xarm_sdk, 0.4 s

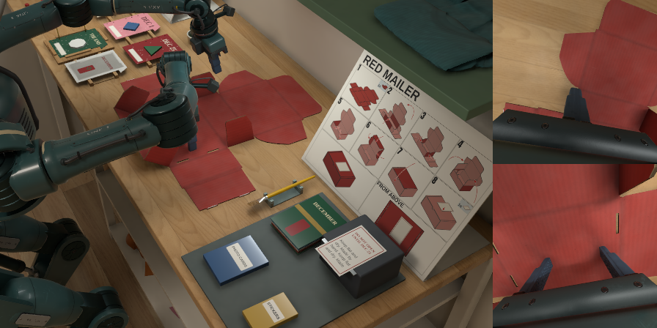R 486 -45 15, 1 0 -100, -4 -100 0, 90. L 662 88 76, 21 -1 -98, -3 -100 0, 0. Base. Camera 16 -1075 965, 39 61 -68, 84 -54 0
right.set_servo_cartesian([486.3, -44.5, 14.9, -180.0, -0.8, -2.1])
right.set_gripper_position(693)
left.set_servo_cartesian([662.3, 88.2, 76.4, 179.7, -12.0, -1.9])
left.set_gripper_position(0)
base.move(0.0, 0.0, 0.0)

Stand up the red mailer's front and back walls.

right.set_servo_cartesian([484.8, -45.3, 5.0, -179.9, -0.4, -1.9])
right.set_gripper_position(694)
left.set_servo_cartesian([662.0, 87.2, 44.6, 180.1, -8.7, -1.9])
left.set_gripper_position(4)
